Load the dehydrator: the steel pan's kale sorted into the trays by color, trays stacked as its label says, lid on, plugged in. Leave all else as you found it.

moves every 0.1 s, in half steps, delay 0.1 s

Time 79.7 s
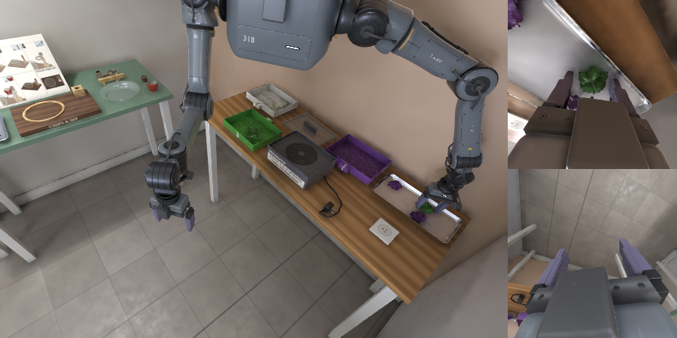C547 R450683361500600500405500531094e460635451 L696718409500600500595500470067e658582423

L500472500500502500500
L500470500500516500500
L501474502500532500500
L500482500500542500500
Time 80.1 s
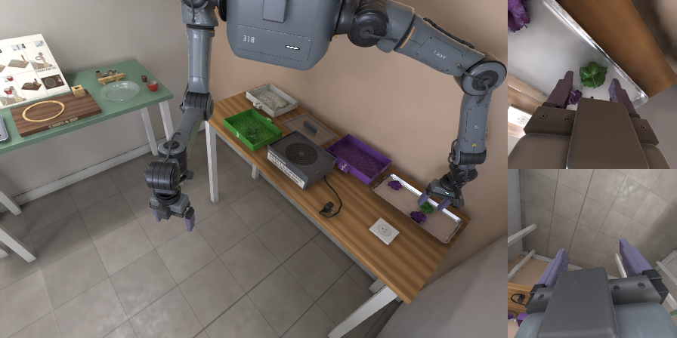C547 R450683361500600500405500531094e460635451 L696714409500600500594500465067e659577422

L500488500500546500500
L500494500500542500500
L500496500500532500500
L499496498500522500500
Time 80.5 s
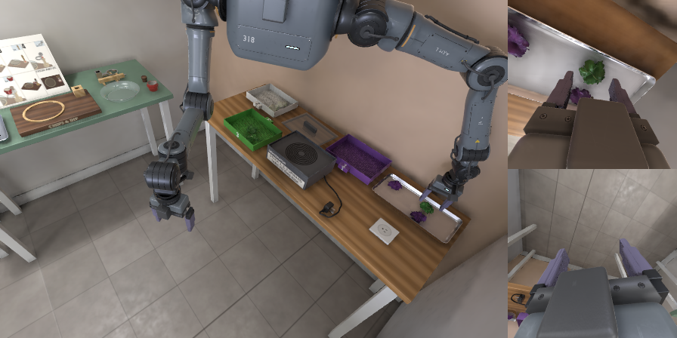C547 R450683361500600500405500531094e460635451 L696711409500600500578500437067e660573421

L500496500500514500500
L500498500500508500500
hold
hold
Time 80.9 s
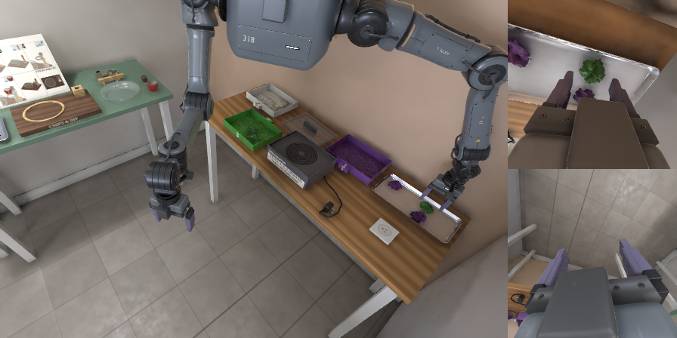C547 R450683361500600500405500531094e460635451 L696710409500600500569500428067e660572420

hold
L500520500
L500540500
L497546503
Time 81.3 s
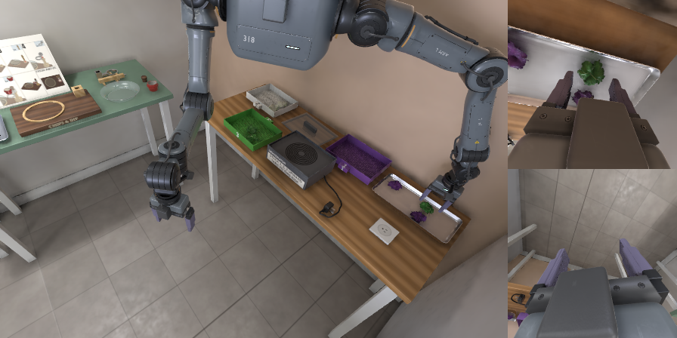C547 R450683361500600500405500531094e460635451 L696714409500600500569500428067e659577421

L501536502
L502520499
hold
hold
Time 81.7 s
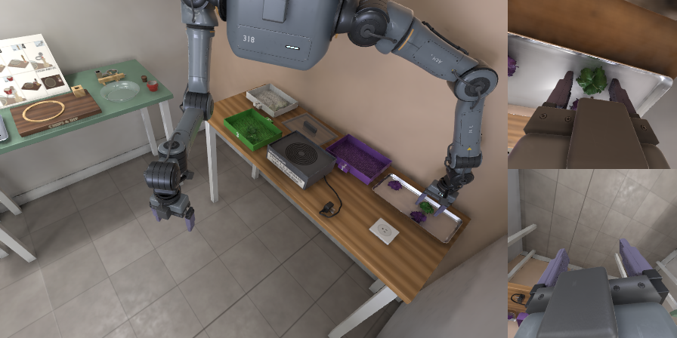C547 R450683361500600500405500531094e460635451 L696719409500600500569500428067e658583423

hold
hold
L500500500500500500497
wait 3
L498500501500500500497
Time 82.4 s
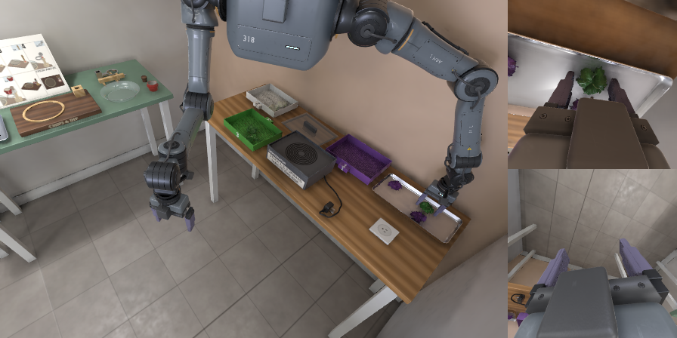C547 R450683361500600500405500531094e460635451 L696719409500600500569500428064e658583423

hold
L500500500500498500497
hold
L500500500500500500497
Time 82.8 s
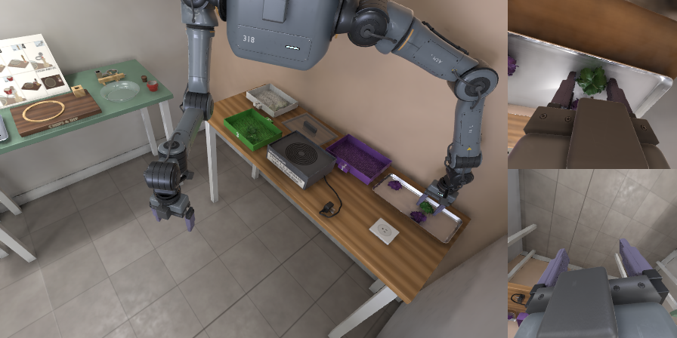C547 R450683361500600500405500531094e460635451 L696719409500600500570500428058e658583423

hold
hold
hold
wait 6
L500480500
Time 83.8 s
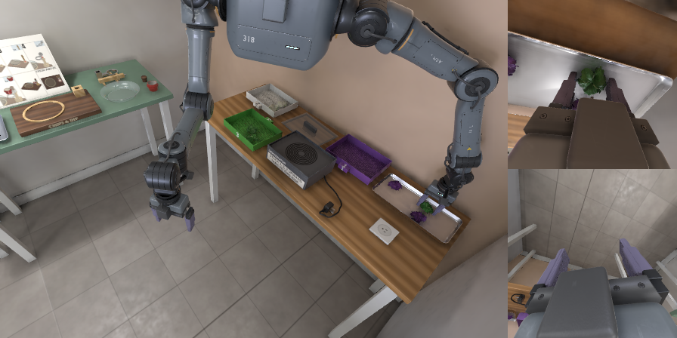C547 R450683361500600500405500531094e460635451 L696719409500600500570500428055e658582423

L500456500
L504428499
L499408503
L489400506500498500500
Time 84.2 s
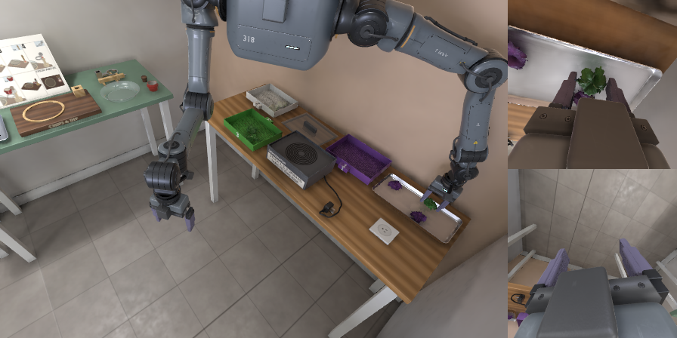C547 R450683361500600500405500531094e460635451 L696710409500600500570500428055e660572421

L474408517503492501500
L446434535503484501500
L422460551504478501500e494438494
L405482563507474502500
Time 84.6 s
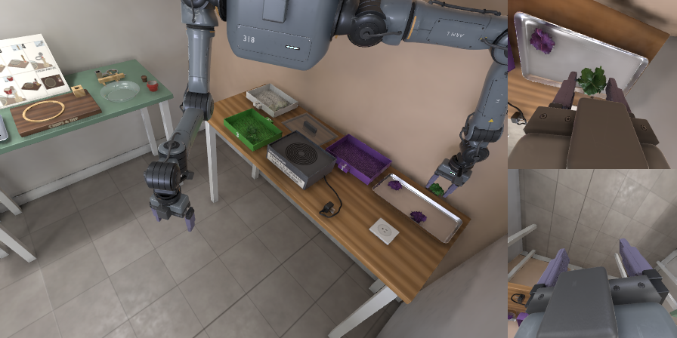C547 R450683361500600500405500531094e460635451 L687689414501600501575500434055e659547415

L398496566507472502500
L393502572507470502500
L393500570506470500500
L394500569506470500500
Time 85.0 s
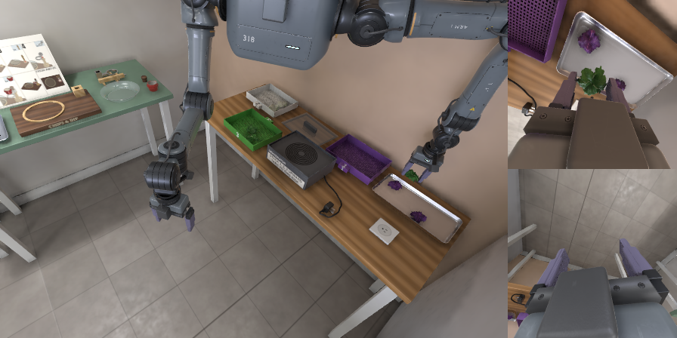C547 R450683361500600500405500531094e460635451 L668688427499600506587503450055e659544415

L394500569507470502500
L393500570507470502500
L393500570506470500500
L393502570506470500500
